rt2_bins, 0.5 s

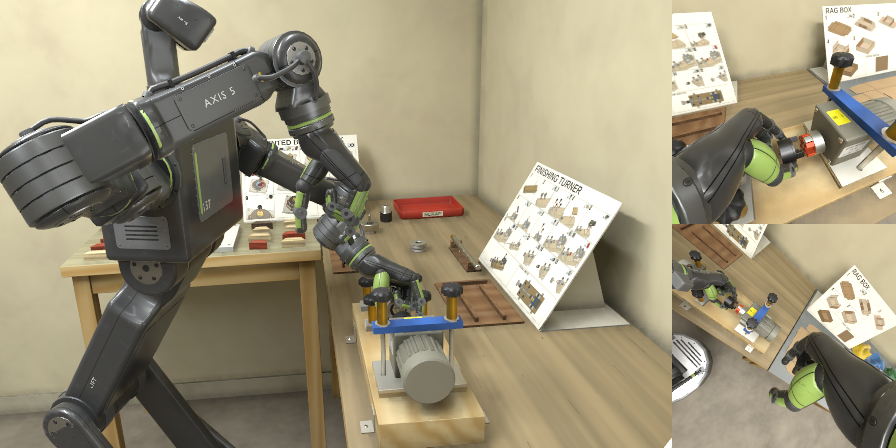R 386 -301 1168, -33 -10 -94, 90 27 -34, 26, tips 15 18 124, 15 75 126, 7 44 74, -10 40 66, -22 39 60. L 467 -65 917, 19 -54 -82, -96 -26 -6, 20, tips 15 -22 124, 15 -69 125, 7 -45 63, -10 -43 56, -22 -42 51. Base. Camera 568 -1030 1407, -21 93 -29, 98 21 -5

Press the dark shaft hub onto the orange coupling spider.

0 128 128 128 128 128 128 185 128 128 128 128 128 128 128 128 128 128 128 128 128 128 128 129 127 126 128 127 129 242 128 128 128 128 128 128 128 128 128 128 128 128 128 128 128 128 128 128
